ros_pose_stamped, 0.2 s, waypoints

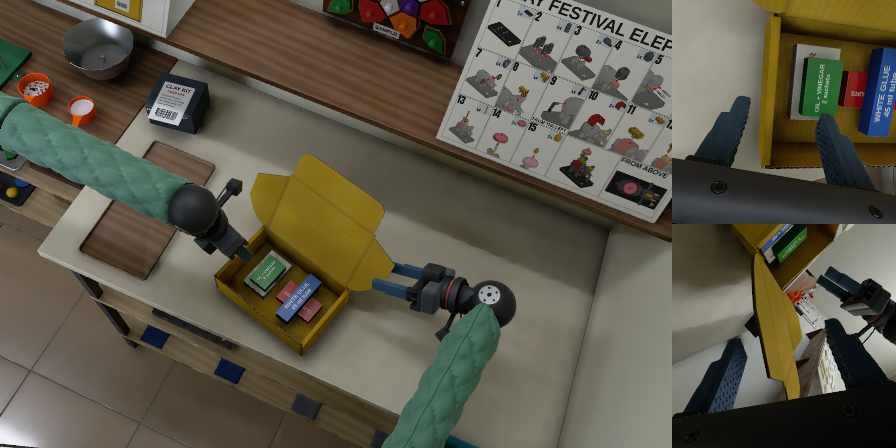R 834 -276 168, -19 91 -36, -86 2 51, 66. L 713 9 126, 27 -17 -95, -16 -98 13, 55. Camera 349 -406 1281, 41 22 -89, 60 -80 8
right_pose: {position: {x: 0.8336, y: -0.2759, z: 0.1681}, orientation: {x: -0.467, y: 0.681, z: 0.520, w: 0.217}}
right_gripper: {position: 0.0662}
left_pose: {position: {x: 0.7134, y: 0.0091, z: 0.1257}, orientation: {x: 0.984, y: -0.070, z: 0.145, w: 0.074}}
left_gripper: {position: 0.0554}

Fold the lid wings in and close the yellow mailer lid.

right_pose: {position: {x: 0.8345, y: -0.2283, z: 0.1689}, orientation: {x: -0.464, y: 0.684, z: 0.519, w: 0.220}}
right_gripper: {position: 0.0602}
left_pose: {position: {x: 0.7208, y: 0.0587, z: 0.1313}, orientation: {x: 0.970, y: -0.134, z: 0.119, w: 0.162}}
left_gripper: {position: 0.0499}
